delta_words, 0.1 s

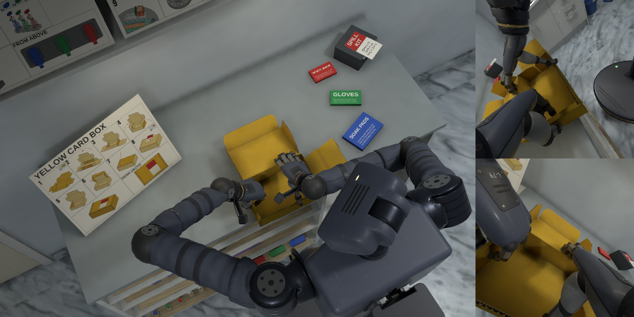R 28 1620 636, -7 100 1, -40 -4 92, 96, tips 15 -37 106, 21 130 107, 4 131 108, -12 131 104, -31 125 83. L -91 1631 566, -11 99 -6, -89 -13 -45, 0, tips 16 -36 123, 17 -55 123, 7 -45 63, -10 -43 56, -22 -41 51. Base. Camera 2530, -8 91 41, 100 9 0

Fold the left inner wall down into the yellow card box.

R right 1 down 7 tipnear 1t500505504i500500500m500489506r500501500l500501500 L down 2 away 1 tipaway 4 tipright 7t502488496i501507497m500500501r500500500l500500500 B500500500
